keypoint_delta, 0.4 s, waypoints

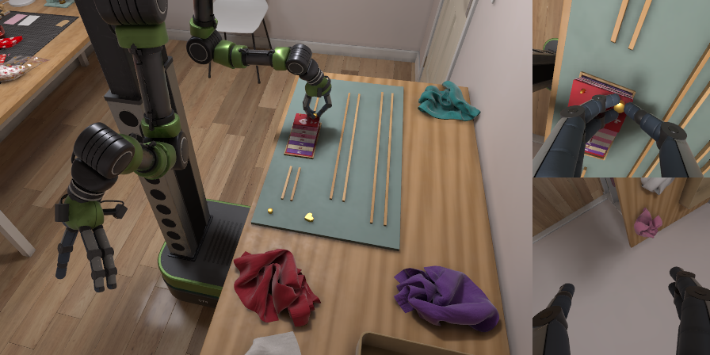R -357 630 340, -2 65 -76, 83 -41 -37, 126, tips 0 -75 146, 12 74 147, -12 74 147. L 147 912 1134, -1 100 1, 100 1 3, 5, tips 0 12 145, 12 -10 146, -12 -11 146. Base. Camera 985, -3 74 67, 100 4 0

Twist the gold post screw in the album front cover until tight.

R500499500500502501500502500 L499499500510501509497501491t500504500i500495500m500495500 B500501500
